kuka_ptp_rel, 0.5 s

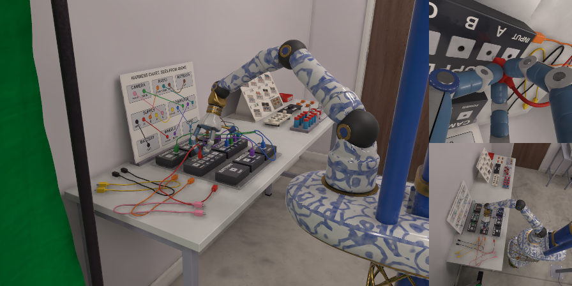R joints 31 52 25 77 12 61 -109, 604 -28 880, 2 52 -86, 3 86 52, 6, tips 0 -6 144, 12 5 145, -13 6 145. Torso joints 509. Base. Camera -92 1018 1375, 49 -80 -34, -85 -52 0

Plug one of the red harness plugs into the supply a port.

PTP_REL {A1 1.28, A2 0.89, A3 0.94, A4 0.10, A5 -0.01, A6 -0.43, A7 -3.19}
GRIP(0.0)
SET_index({index_x -1.1, index_y 0.4, index_z -1.0})
